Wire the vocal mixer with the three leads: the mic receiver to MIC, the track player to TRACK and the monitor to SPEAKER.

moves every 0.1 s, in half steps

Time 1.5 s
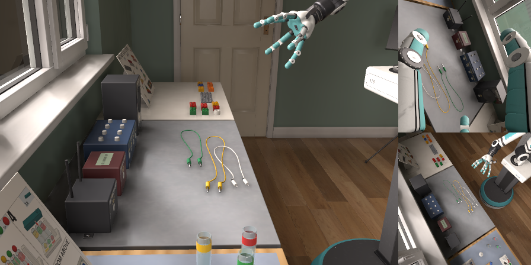C521 R565549597420550465459497591158t500410647i585472647m553573647r447573647l415472647e687456582

Rt500501500i498501500m499499500r501499500l502501500
R501500502t500504500i494502501m496495501r504495501l506502501
Rt500527507i481506505m489484505r511484505l519506505
Rt500531507i481506505m489484505r511484505l519506505
Rt500531505i481506504m489484504r511484504l519506504
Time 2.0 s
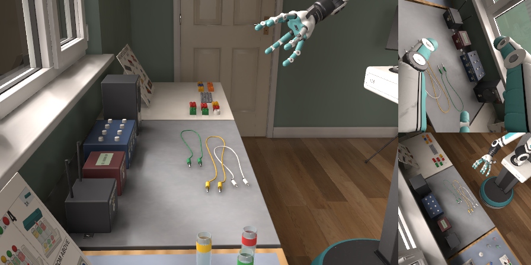C521 R565549597420550465459497591130t500431652i571477650m544561650r456561650l429477650e687456582

Rt500518501i481506502m488484502r512484502l519506502
Rt500511499i481506501m488484501r512484501l519506501
Rt500509498i481506500m488484500r512484500l519506500
Rt500509497i485505498m491487498r512484498l515505498
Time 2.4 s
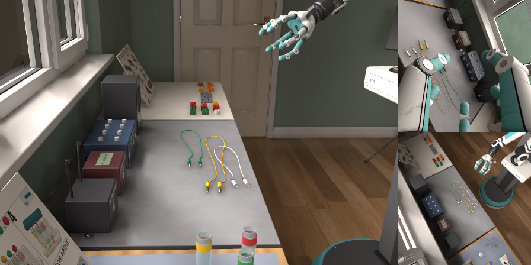C521 R565549597420550465459497591091t500450653i552483652m533545652r467545652l448483652e687456582

Rt500511496i490503498m493491498r511484497l510503498
Rt500511495i493502498m495494498r511485496l507502498
Ri494502497m496494497r511485495l506502497
Ri494502497m496495497r511486494l506502497
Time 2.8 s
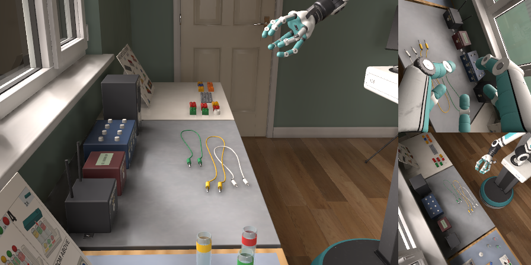C521 R565549597420550465459497591055t500464647i538487650m524533650r482525649l462487650e687456582

Ri495502497m497496497r510486493l505502497
Ri497501498m498497498r510486492l503501498 B502499500
Rr509487491 B508495500
Rr509488490 B517490500
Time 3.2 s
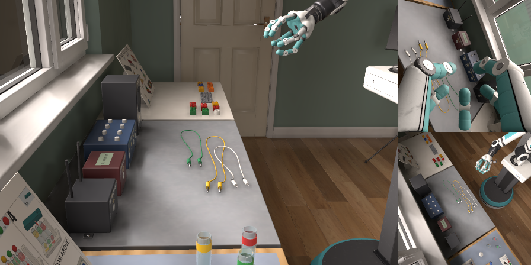C521 R565548597420550466459497591037t500466647i533489647m521528647r494508640l467489647e685456582

Rr509488489 B525486500
Rr508489488 B533482500
Rr508490488 B540478500
Rr507490487 B545474500
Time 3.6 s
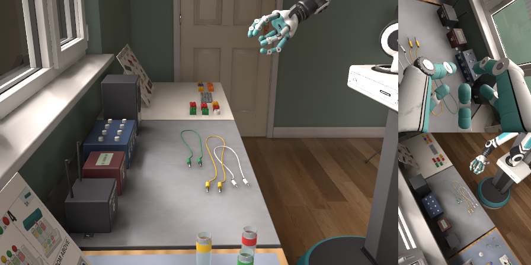C521 R552549602420550466459497591033t500466647i533489647m520528647r503496628l467489647e671456588

Rr506491486 B549471500
Rr506492486 B553470500
Rr505493485 B556469500
R497500500r504495488 B557468500
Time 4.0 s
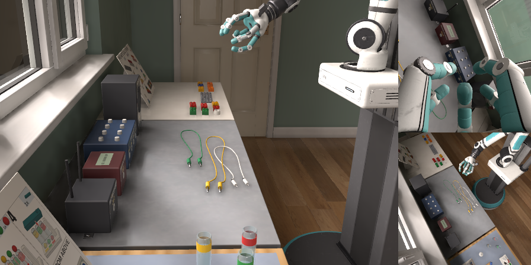C521 R529549611420550465459497591042t500466647i533489647m520528647r510486612l467489647e647456597

Rr502497490 B557468500
Rr501499492 B555469500
Rr500500494 B552470500
Rr500501494 B548472500
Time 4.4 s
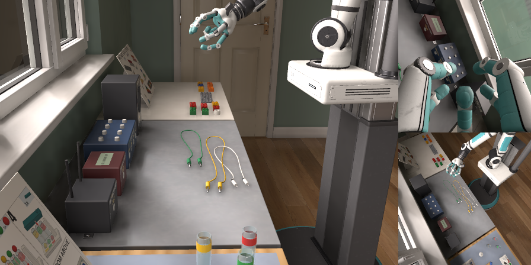C521 R499549622420550465459497591045t500466647i533489647m520528647r513482599l467489647e621456607

Rr499501494 B543476500
B537479500
B530483500
B522488500
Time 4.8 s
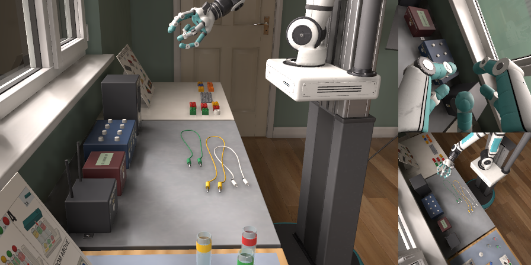C521 R482549629421550465459497591044t500466647i533489647m520528647r512483593l467489647e604456613

B514492500
hold
hold
hold
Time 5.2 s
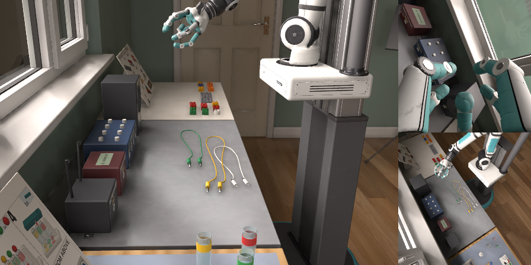C521 R478549630420550465459497591044t500466647i533489647m520528647r512483593l467489647e600456615

hold
hold
hold
hold
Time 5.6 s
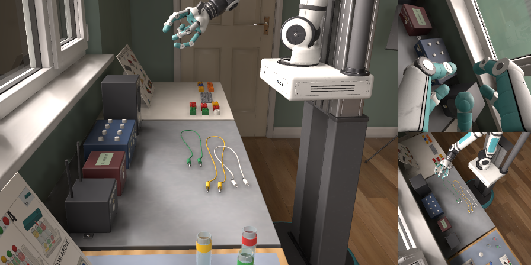C521 R478549630420550465459497591044t500466647i533489647m520528647r512483593l467489647e600456615

hold
Rt500508500i491503500m495494501l508503501
hold
Ri491503500m495494501
Rm495493501l508503501
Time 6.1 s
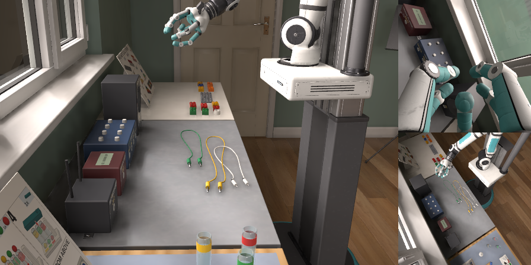C521 R478549630420550465459497591035t500473647i525492647m516523648r512483593l474492648e600456615

Rm495492500l509503500
Rm494491499l510503499
Rm496494498l507502498
hold
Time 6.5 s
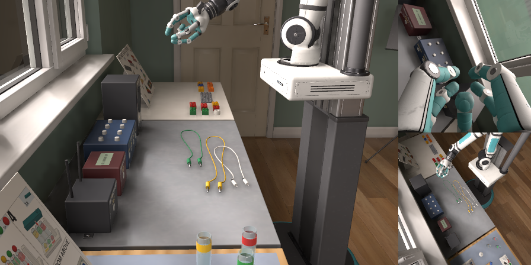C521 R478549630420550465459497591027t500474647i523492647m510514647r512483593l484495647e600456615

hold
R495524512504500486500
R487550526510500471500
R486568543515502462500
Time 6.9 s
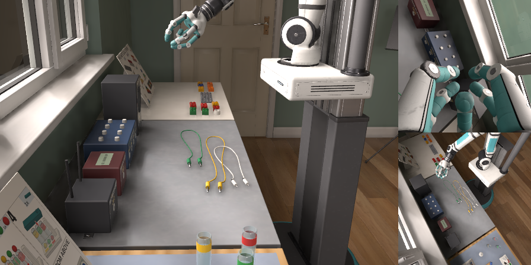C521 R477556633428562468458499591026t500474647i523492647m510513647r512483593l484495647e595455617

R490576557520506458500
R491574572527512460500
R491566580533514468500
R484552585537514475500
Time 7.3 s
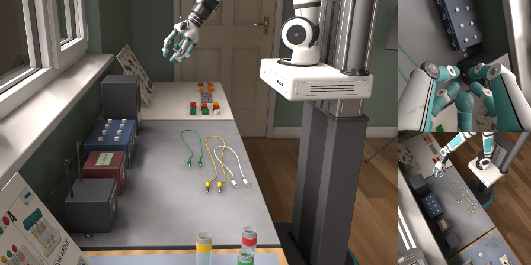C521 R475572650446583488464490593026t500474647i523492647m510513647r512483593l484495647e582456624

R479540587537514482500
R468526581535514492500
R463514572533510502500
R456506560529506507500
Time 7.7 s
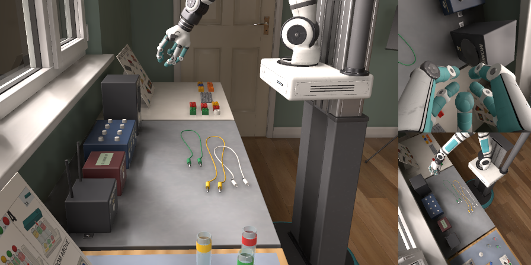C521 R468578667450585513471469591026t500474647i523492647m510513647r512483593l484495647e572458628

R453500546524502511500
R442498537521500516500
R405494529520496530500
R367492521518492544500
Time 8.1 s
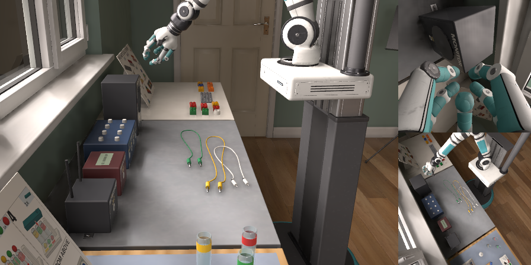C521 R450577675436573525477451584026t500474647i523492647m510513647r512483593l484495647e561461631

R382496501511486542500
R420502475501482530500
R446502459496478524500
R457510442491472518500
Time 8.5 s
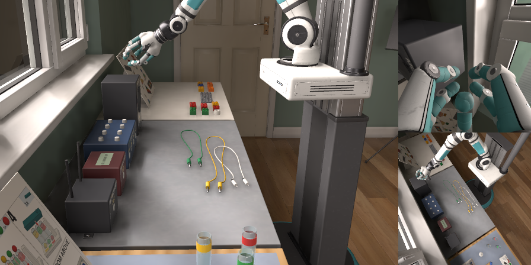C521 R432577669419557515477446581026t500474647i523492647m510513647r512483593l484495647e549467635

R462518428485468513500
R473530413479464506500
R487542402474460500500
R506550397471458493500
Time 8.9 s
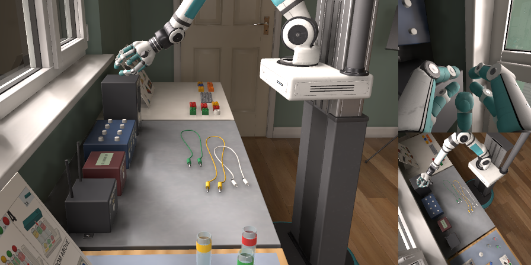C521 R426585648418555484456458579026t500474647i523492647m510513647r512483593l484495647e541472637

R524556400470458486500
R539560406472460479500
R553564413473464473500
R563564422476466468500
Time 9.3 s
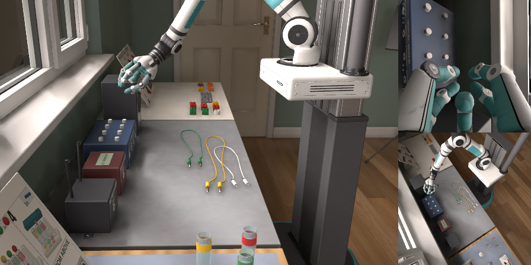C521 R435599628437561452431483570026t500474647i523492647m510513647r512483593l484495647e534478639

R575566434478468464500
R582564443480470460500
R589564451483472457500
R595562461489474455500
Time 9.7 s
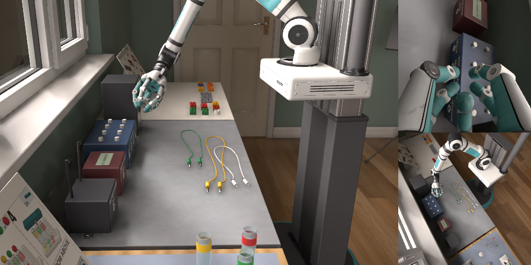C521 R454613615469567433417515554026t500474647i523492647m510513647r512483593l484495647e528485640

R600562470492476452500
R602560479493476451500
R604558485496478451500
R596560488497482456500
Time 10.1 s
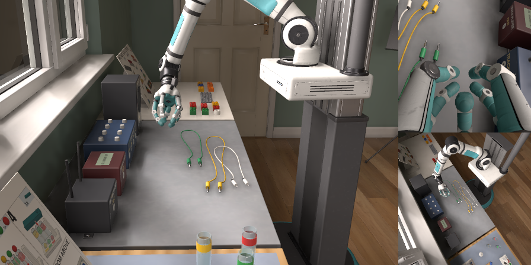C521 R477626610504569428420546539026t500474647i523492647m510513647r512483593l484495647e521493641

R582566487498486463500
R565568485498490473500
R550560485498496481500
R531540487497498490500
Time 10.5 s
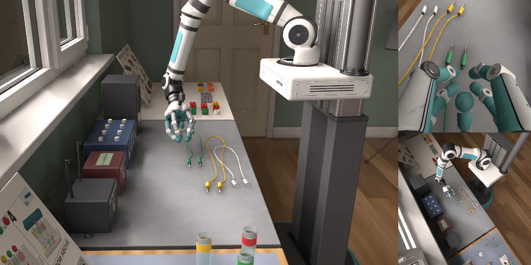C521 R490640607521565427428561534026t500474647i523492647m510513647r512483593l484495647e515504642

R513518494
R504502499
hold
hold
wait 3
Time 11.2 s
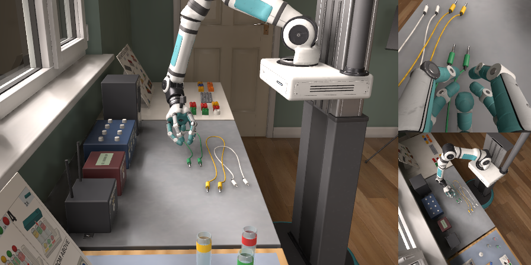C521 R491641607522564427428562533026t500474647i523492647m510513647r512483593l484495647e513506642

R503498500
hold
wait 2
R508502475
R513508450500502500500
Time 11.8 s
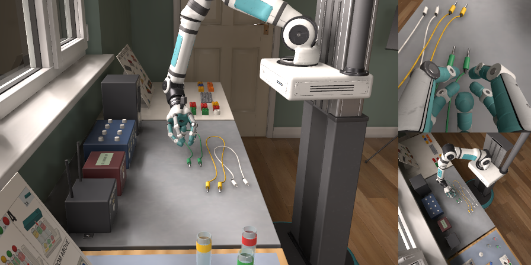C521 R492642603522564427429562533026t500474647i523492647m510513647r512483593l484495647e513506641

R516516438
R517524442
R514534457
R510540474
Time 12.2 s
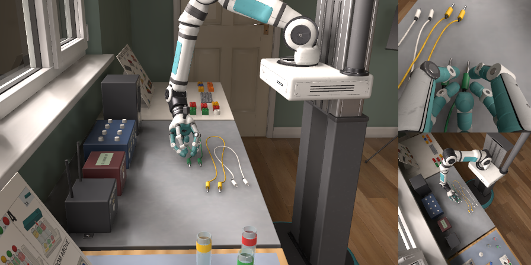C521 R494648592521565427429562534026t500474647i523492647m510513647r512483593l484495647e510509634

R504536489500502500500
R502526496
R502514499500500500500
R503506500
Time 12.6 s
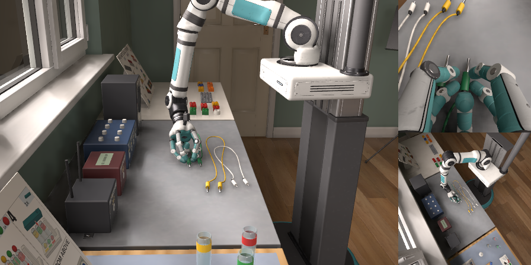C521 R494653591521564426429562534025t500474647i523492647m511510646r512483593l487493646e508514633

Rm497505502l496504502
Rm496508503l494506503
Rm494510503l492509503
R503502500m493513503l490511503
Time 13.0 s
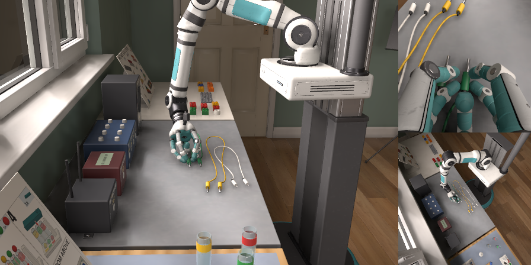C521 R494652591521564426429562534025t500474647i523492647m511511646r512483593l487493646e508514633

R502500499m494514503l488510503
hold
hold
hold
Rm491486491l516504491
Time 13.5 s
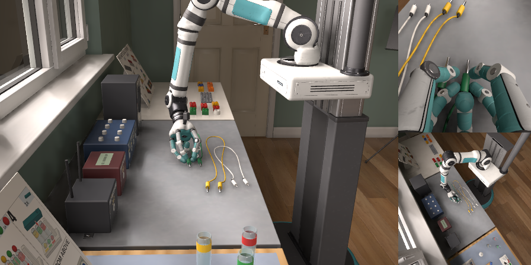C521 R494652591522564426429562533026t500474647i523492647m508513647r512483593l485496647e508514633

Rm491486490l516504490
Rl515504491
Rm491492493l511507493
Rm490494494l509508494
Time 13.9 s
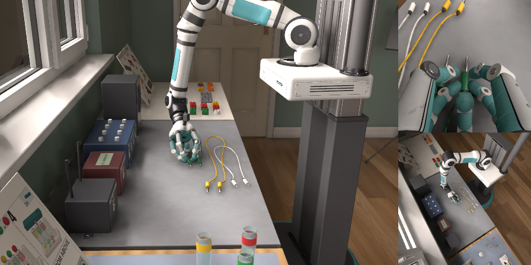C521 R494653591521564427429562534023t500474647i523492647m509508645r512483593l489494645e508514633

hold
hold
hold
hold
R501488502
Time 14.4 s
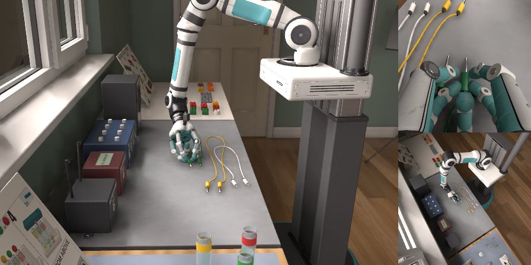C521 R494652591521565427429562534024t500474647i523492647m509509645r512483593l488495645e508514633

R501474502
R503460500
R503454500
R503466500
